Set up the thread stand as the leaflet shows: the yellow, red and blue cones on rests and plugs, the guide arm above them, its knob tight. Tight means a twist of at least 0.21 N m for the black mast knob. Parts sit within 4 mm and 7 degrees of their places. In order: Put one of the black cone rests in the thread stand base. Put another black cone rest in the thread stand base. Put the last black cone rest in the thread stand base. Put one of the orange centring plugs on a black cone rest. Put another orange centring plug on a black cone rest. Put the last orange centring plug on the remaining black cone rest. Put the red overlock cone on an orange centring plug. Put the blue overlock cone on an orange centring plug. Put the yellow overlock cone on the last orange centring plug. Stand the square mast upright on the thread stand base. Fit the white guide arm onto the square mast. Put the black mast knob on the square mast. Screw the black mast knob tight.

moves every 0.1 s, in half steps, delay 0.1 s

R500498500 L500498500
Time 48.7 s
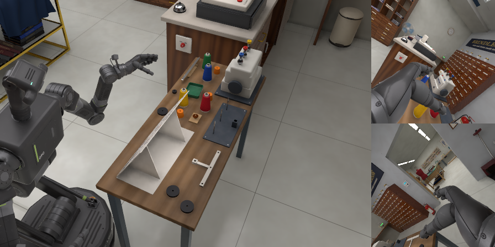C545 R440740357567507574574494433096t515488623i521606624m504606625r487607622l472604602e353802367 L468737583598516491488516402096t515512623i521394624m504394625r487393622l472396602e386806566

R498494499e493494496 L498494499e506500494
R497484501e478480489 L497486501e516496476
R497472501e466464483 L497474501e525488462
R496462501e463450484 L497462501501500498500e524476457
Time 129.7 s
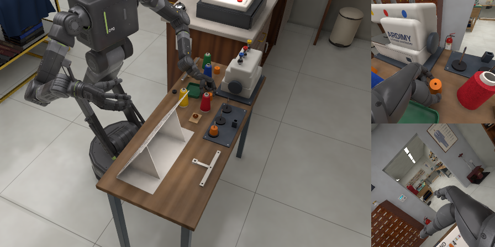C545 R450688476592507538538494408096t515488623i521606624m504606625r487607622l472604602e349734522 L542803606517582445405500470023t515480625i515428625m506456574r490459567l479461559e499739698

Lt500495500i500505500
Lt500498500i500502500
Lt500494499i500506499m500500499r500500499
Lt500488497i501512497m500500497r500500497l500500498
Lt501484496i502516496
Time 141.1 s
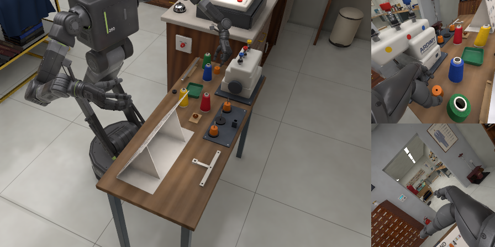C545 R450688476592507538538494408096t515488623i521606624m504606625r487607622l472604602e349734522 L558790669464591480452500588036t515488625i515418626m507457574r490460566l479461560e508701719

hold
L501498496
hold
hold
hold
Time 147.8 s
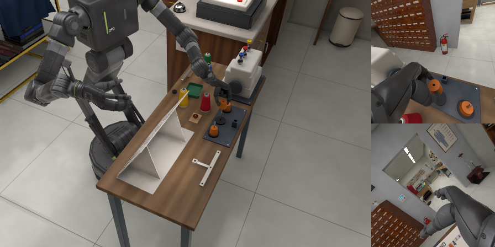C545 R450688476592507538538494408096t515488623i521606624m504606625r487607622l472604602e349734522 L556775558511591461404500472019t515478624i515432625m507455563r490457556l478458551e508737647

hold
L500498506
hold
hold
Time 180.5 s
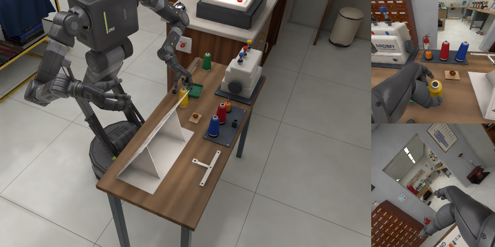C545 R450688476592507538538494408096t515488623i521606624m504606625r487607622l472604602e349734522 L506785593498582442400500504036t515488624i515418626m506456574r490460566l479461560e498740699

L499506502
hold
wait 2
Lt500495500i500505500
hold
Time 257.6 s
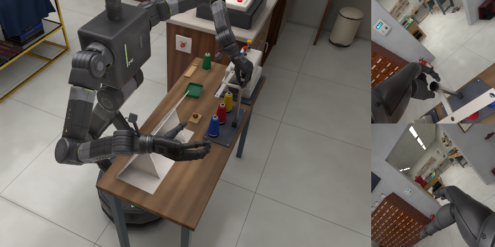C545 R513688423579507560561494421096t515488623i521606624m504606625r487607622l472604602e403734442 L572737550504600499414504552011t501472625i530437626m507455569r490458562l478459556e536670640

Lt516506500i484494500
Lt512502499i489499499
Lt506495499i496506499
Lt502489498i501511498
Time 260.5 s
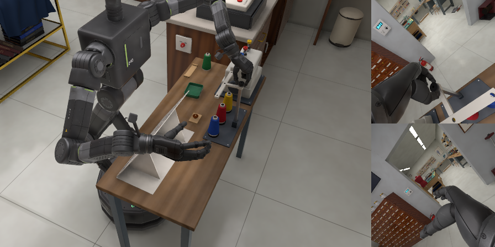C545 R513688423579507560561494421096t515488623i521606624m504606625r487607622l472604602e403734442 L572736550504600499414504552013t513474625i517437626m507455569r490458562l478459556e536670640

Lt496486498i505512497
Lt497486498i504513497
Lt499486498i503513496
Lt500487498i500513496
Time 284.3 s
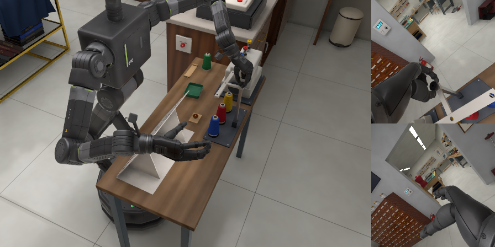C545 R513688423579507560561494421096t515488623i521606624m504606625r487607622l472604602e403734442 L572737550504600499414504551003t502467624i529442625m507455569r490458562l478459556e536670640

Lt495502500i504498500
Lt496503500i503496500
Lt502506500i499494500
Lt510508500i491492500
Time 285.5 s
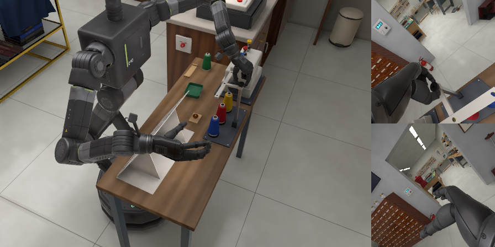C545 R513688423579507560561494421096t515488623i521606624m504606625r487607622l472604602e403734442 L572737550504600499414504552013t516473624i516436626m507455569r490458562l478459556e536670640

Lt496489498i504511497
Lt495488498i505512497
Lt495487498i505513497
Lt496486498i504513497
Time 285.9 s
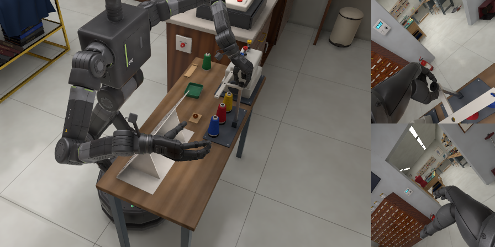C545 R513688423579507560561494421096t515488623i521606624m504606625r487607622l472604602e403734442 L572737550504600499414504551012t510472625i521437626m507455569r490458562l478459556e536670640

Lt498486498i502514496
Lt500486499i500513497
Lt497498500i503503500
Lt496501500i504499500
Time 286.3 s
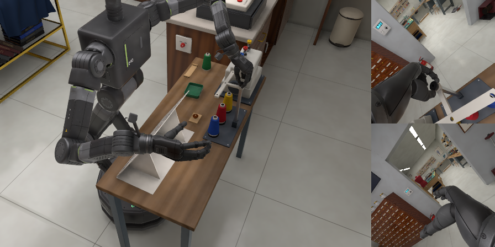C545 R513688423579507560561494421096t515488623i521606624m504606625r487607622l472604602e403734442 L572737550504600499414504552004t501467625i529442626m507455569r490458562l478459556e536670640

Lt495503500i504498500
Lt499504500i501496500
Lt506507500i494493500
Lt515508500i487492500
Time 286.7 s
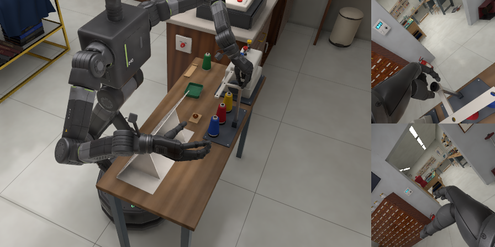C545 R513688423579507560561494421096t515488623i521606624m504606625r487607622l472604602e403734442 L572737550504600499414504552009t499470625i532439626m507455569r490458562l478459556e536670640

Lt517507500i485494500
Lt512502499i489499499
Lt506495499i496506499
Lt502489498i500511498
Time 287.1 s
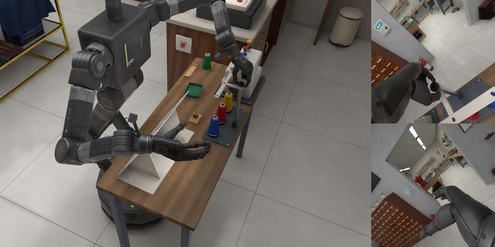C545 R513688423579507560561494421096t515488623i521606624m504606625r487607622l472604602e403734442 L572737550504600499414504552016t517476624i515434625m507455569r490458562l478459556e536670640

Lt500487498i501512498
Lt497490498
Li502511497
Lt496490498i504511497
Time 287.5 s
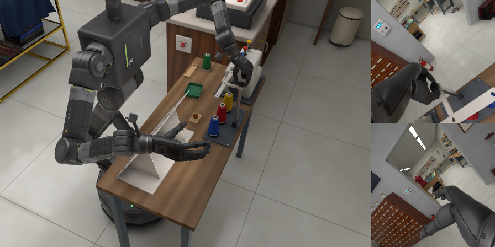C545 R513688423579507560561494421096t515488623i521606624m504606625r487607622l472604602e403734442 L572737550504600499414504552013t516473624i515436626m507455569r490458562l478459556e536670640

Lt495489498i505512497
Lt495487498i506512497
Lt496486498i505513497
Lt497486498i503514496
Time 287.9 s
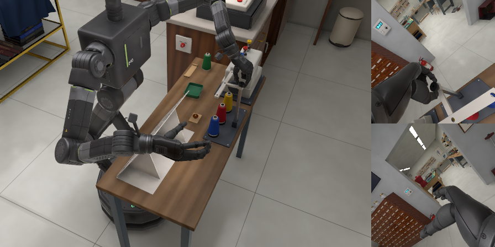C545 R513688423579507560561494421096t515488623i521606624m504606625r487607622l472604602e403734442 L572737550504600499414504551010t508471625i524438626m507455569r490458562l478459556e536670640

Lt499486499i501514497
Lt501487499
Lt497499500i504501500
Lt495502500i505498500
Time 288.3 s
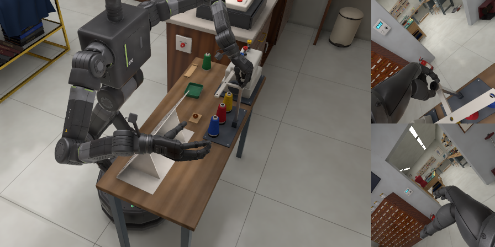C545 R513688423579507560561494421096t515488623i521606624m504606625r487607622l472604602e403734442 L572737550504600499414504551003t501467625i528442626m507455569r490458562l478459556e536670640

Lt497504500i503496500
Lt503507500i497493500
Lt511508500i489492500
Lt516508500i484493500
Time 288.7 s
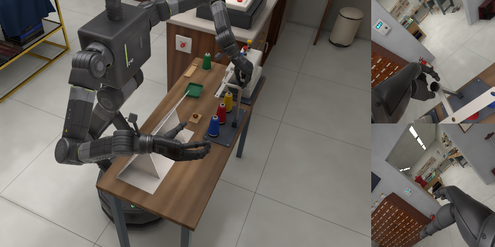C545 R513688423579507560561494421096t515488623i521606624m504606625r487607622l472604602e403734442 L572737550504600499414504552011t501472625i530437626m507455569r490458562l478459556e536670640

Lt514504499i487497499
Lt509498499i494503499
Lt503491498i499510498
Lt501487498i501513498
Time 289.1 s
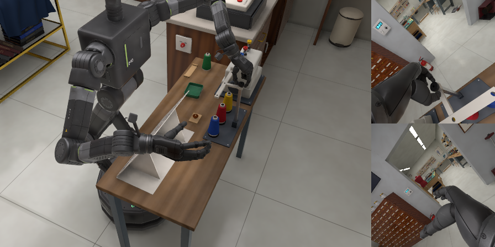C545 R513688423579507560561494421096t515488623i521606624m504606625r487607622l472604602e403734442 L572737550504600499414504552014t517474624i515435625m507455569r490458562l478459556e536670640

Lt498489498
Lt497490498i502511497
Lt496490498i503511497
Lt496489498i505512497
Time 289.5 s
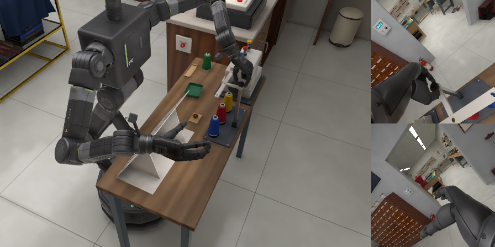C545 R513688423579507560561494421096t515488623i521606624m504606625r487607622l472604602e403734442 L572737550504600499414504552013t514473624i516436625m507455569r490458562l478459556e536670640

Lt495488498i505512497
Lt495487498i505513497
Lt496486498i504513497
Lt499485499i503513497
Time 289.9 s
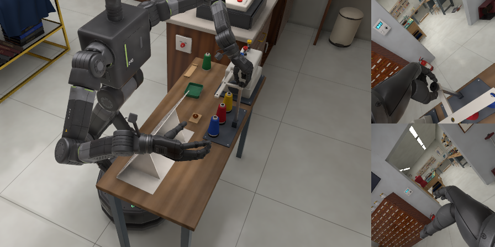C545 R513688423579507560561494421096t515488623i521606624m504606625r487607622l472604602e403734442 L572737550504600499414504551010t507472624i523438626m507455569r490458562l478459556e536670640

Lt501486499i501513497
Lt497498500i503502500
Lt496501500i504499500
Lt496503500i504497500
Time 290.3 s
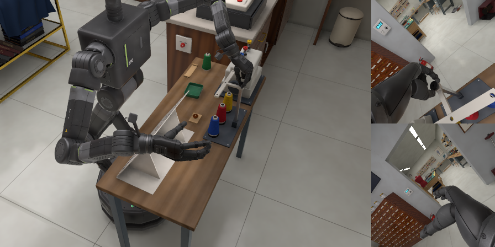C545 R513688423579507560561494421096t515488623i521606624m504606625r487607622l472604602e403734442 L572737550504600499414504551004t501467625i530442626m507455569r490458562l478459556e536670640

L499500502t500505500i500495500
Lt508508500i492492500
Lt515508500i485492500
Lt516506500i485495500
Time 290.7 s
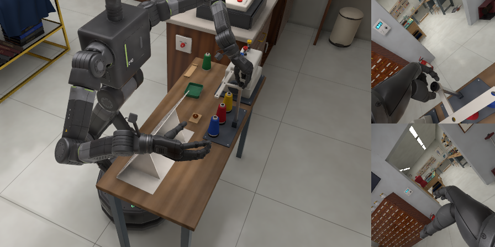C545 R513688423579507560561494421096t515488623i521606624m504606625r487607622l472604602e403734442 L572737550504600499414504552013t504473625i527435626m507455569r490458562l478459556e536670640

Lt511500499i491501499
Lt505493499i497507499
Lt501488498i501512498
Lt498489498i502512498
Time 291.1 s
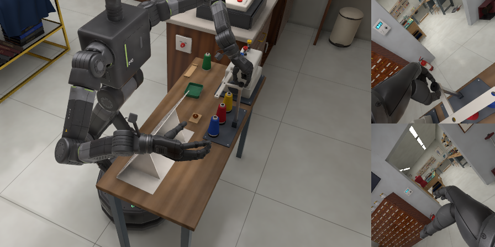C545 R513688423579507560561494421096t515488623i521606624m504606625r487607622l472604602e403734442 L572737550504600499414504552014t517474624i515435625m507455569r490458562l478459556e536670640

Lt497490498
Li502511497
Lt496489498i503511497
Lt496488498i505512497
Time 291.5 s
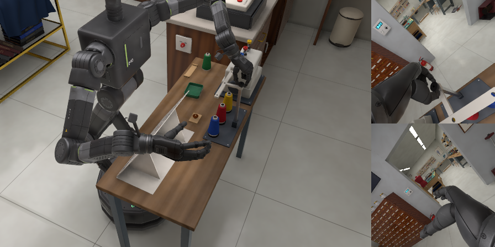C545 R513688423579507560561494421096t515488623i521606624m504606625r487607622l472604602e403734442 L572737550504600499414504552013t515473625i516436626m507455569r490458562l478459556e536670640

Lt495487498i505512497
Lt496486498i505513497
Lt497486498i503514496
Lt499486498i501514496
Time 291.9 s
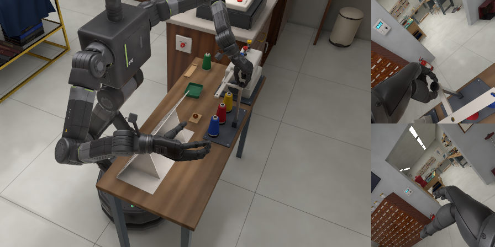C545 R513688423579507560561494421096t515488623i521606624m504606625r487607622l472604602e403734442 L572737550504600499414504551009t506470625i525438626m507455569r490458562l478459556e536670640

Lt496497500i503504500
Lt496500500i503501500
Lt495502500i504498500
Lt498503500i501496500
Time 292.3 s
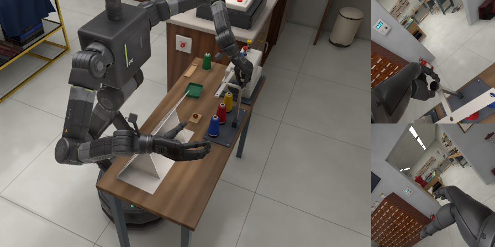C545 R513688423579507560561494421096t515488623i521606624m504606625r487607622l472604602e403734442 L572737550504600499414504552005t499468625i531441626m507455569r490458562l478459556e536670640

Lt505507500i496493500
Lt513508500i488492500
Lt517507500i484494500
Lt513503500i488498500
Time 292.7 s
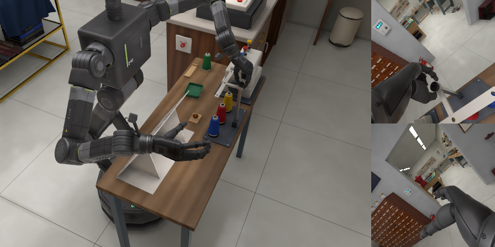C545 R513688423579507560561494421096t515488623i521606624m504606625r487607622l472604602e403734442 L572737550504600499414504552016t507475625i524433626m507455569r490458562l478459556e536670640

Lt507496499i495505499
Lt502490498i500511498
Lt501487498i502513498
Lt498490498i502511497
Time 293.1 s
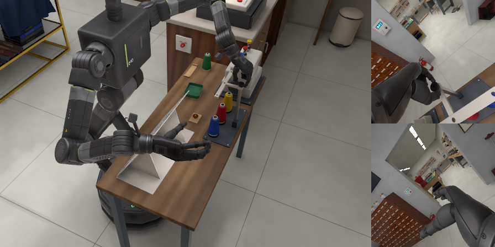C545 R513688423579507560561494421096t515488623i521606624m504606625r487607622l472604602e403734442 L572737550504600499414504552013t517473624i516436626m507455569r490458562l478459556e536670640

Lt497490498i502511497
Lt496489498i503511497
Lt495489498i504511497
Lt495487498i505512497
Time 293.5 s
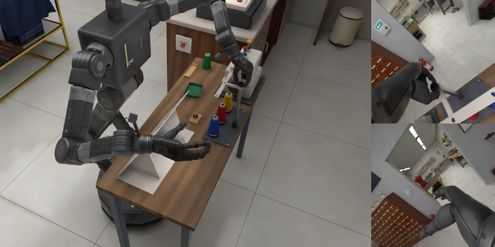C545 R513688423579507560561494421096t515488623i521606624m504606625r487607622l472604602e403734442 L572737550504600499414504551012t513473625i518436626m507455569r490458562l478459556e536670640

Lt496487498i505513497
Lt497486498i503514496
Lt499486498i502514496
Lt500486498
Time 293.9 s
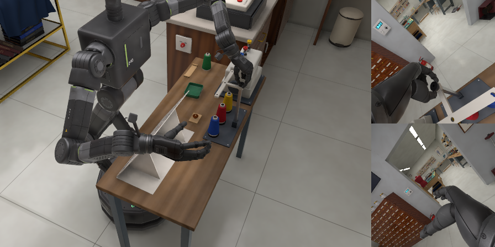C545 R513688423579507560561494421096t515488623i521606624m504606625r487607622l472604602e403734442 L572737550504600499414504551006t504469624i527440626m507455569r490458562l478459556e536670640

Lt496498500i503502500
Lt495502500i503498500
Lt497504500i503497500
Lt502506500i498494500
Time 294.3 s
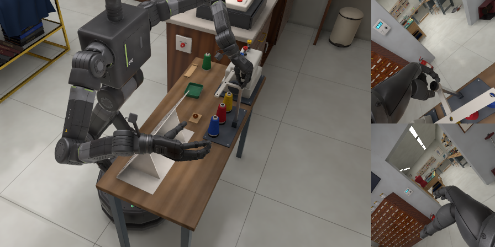C545 R513688423579507560561494421096t515488623i521606624m504606625r487607622l472604602e403734442 L572737550504600499414504552006t498468624i532440625m507455569r490458562l478459556e536670640

Lt510508500i491492500
Lt516508500i485493500
Lt515506500i486496500
Lt509499500i492502500
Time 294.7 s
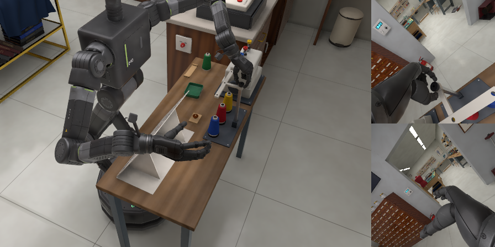C545 R513688423579507560561494421096t515488623i521606624m504606625r487607622l472604602e403734442 L572737550504600499414504552019t513477625i518432626m507455569r490458562l478459556e536670640

Lt504492499i498508499
Lt501487498i501513498
Lt498489498i502512498
Li502511497
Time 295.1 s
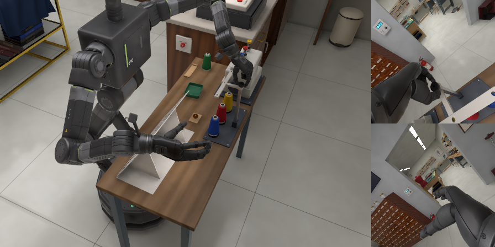C545 R513688423579507560561494421096t515488623i521606624m504606625r487607622l472604602e403734442 L572737550504600499414504552013t516473624i515436626m507455569r490458562l478459556e536670640

Lt497490498i503511497
Lt496489498i504511497
Lt495488498i505512497
L497500501t495487498i505512497
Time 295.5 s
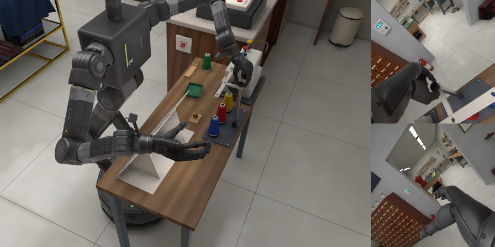C545 R513688423579507560561494421096t515488623i521606624m504606625r487607622l472604602e403734442 L572737550504600499414504551012t511473625i520436626m507455569r490458562l478459556e536670640

Lt496486498i504513496
Lt498485498i502514496
Lt500486498
Lt497497500i503503500
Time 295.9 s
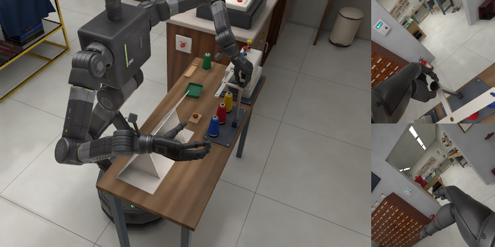C545 R513688423579507560561494421096t515488623i521606624m504606625r487607622l472604602e403734442 L572737550504600499414504551006t503468624i527440626m507455569r490458562l478459556e536670640

Lt496501500i504500500
Lt496502500i505499500
Lt499504500i501496500
Lt506507500i494493500
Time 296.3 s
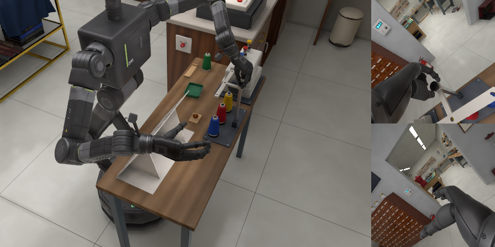C545 R513688423579507560561494421096t515488623i521606624m504606625r487607622l472604602e403734442 L572737550504600499414504552007t498469624i532440626m507455569r490458562l478459556e536670640

Lt514509500i486492500
Lt517507500i484494500
Lt512502500i489499500
Lt506495499i496506499
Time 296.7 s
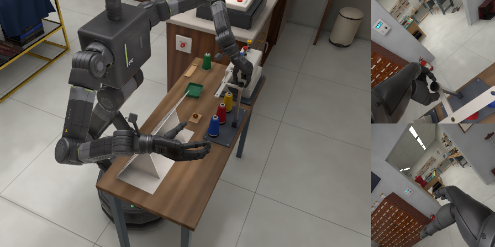C545 R513688423579507560561494421096t515488623i521606624m504606625r487607622l472604602e403734442 L572737550504600499414504552019t515477625i515431626m507455569r490458562l478459556e536670640

Lt502489498i501512498
Lt501487498i502513498
L499498502t498490498i502511497
Lt496490498i502511497
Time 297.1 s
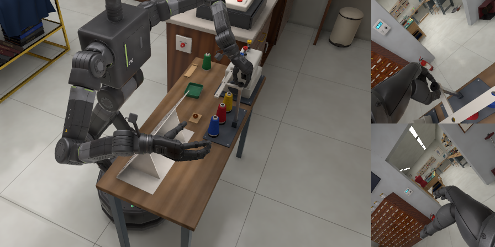C545 R513688423579507560561494421096t515488623i521606624m504606625r487607622l472604602e403734442 L572737550504600499414504552013t517473624i515436626m507455569r490458562l478459556e536670640

Lt495490498i503511497
Lt495489498i505512497
Lt496487498i506512497
Lt496486498i505513497
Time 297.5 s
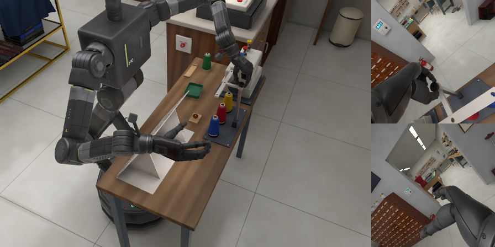C545 R513688423579507560561494421096t515488623i521606624m504606625r487607622l472604602e403734442 L572737550504600499414504551012t511473625i520436626m507455569r490458562l478459556e536670640

Lt497486498i503514496
Lt499486498
Li499513496
Lt496499500i503502500
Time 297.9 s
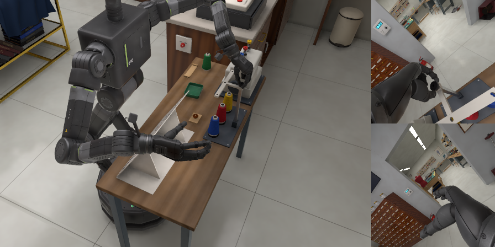C545 R513688423579507560561494421096t515488623i521606624m504606625r487607622l472604602e403734442 L572737550504600499414504551005t503468624i528440626m507455569r490458562l478459556e536670640

Lt495502500i505499500
Lt497504500i503497500
Lt503506500i497494500
Lt511508500i489492500
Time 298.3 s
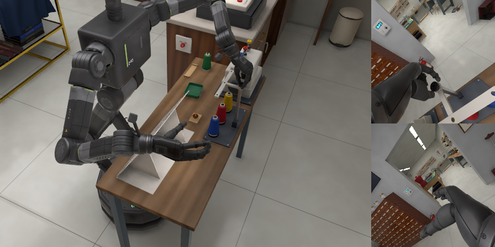C545 R513688423579507560561494421096t515488623i521606624m504606625r487607622l472604602e403734442 L572737550504600499414504552008t498470624i532439626m507455569r490458562l478459556e536670640

Lt516507500i484493500
Lt514504500i487497500
Lt508498499i493503499
Lt503491499i499510499
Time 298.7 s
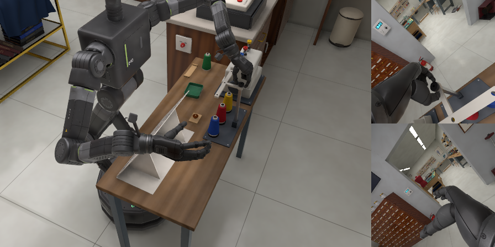C545 R513688423579507560561494421096t515488623i521606624m504606625r487607622l472604602e403734442 L572737550504600499414504552018t515477625i516432626m507455569r490458562l478459556e536670640

Lt501487498i501513498
Lt498489498
Lt497490498i502511497
Lt496490498i503511497
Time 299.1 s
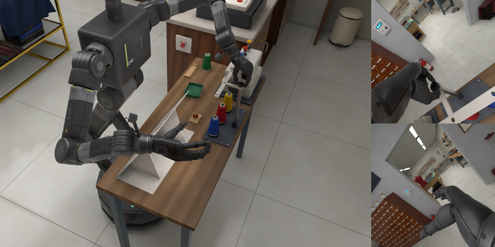C545 R513688423579507560561494421096t515488623i521606624m504606625r487607622l472604602e403734442 L572737550504600499414504552013t515473624i515435626m507455569r490458562l478459556e536670640

Lt496489498i505512497
Lt496488498i506512497
Lt496487498i506513497
Lt496486498i504514496
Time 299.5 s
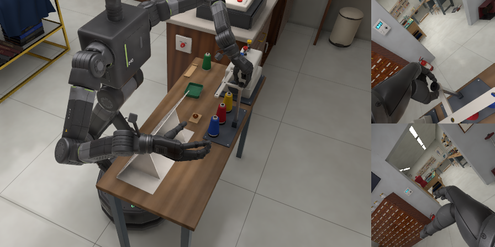C545 R513688423579507560561494421096t515488623i521606624m504606625r487607622l472604602e403734442 L572737550504600499414504551011t510472625i521436626m507455569r490458562l478459556e536670640

Lt497486498i502514496
Lt498486498i499514496
Lt495498500i502503500
Lt494502500i504499500
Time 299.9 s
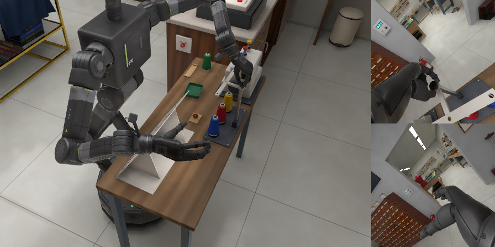C545 R513688423579507560561494421096t515488623i521606624m504606625r487607622l472604602e403734442 L572737550504600499414504551003t503467625i528442625m507455569r490458562l478459556e536670640

Lt495504500i505496500
Lt500506500i501493500
Lt508508500i493492500
Lt515508500i486492500
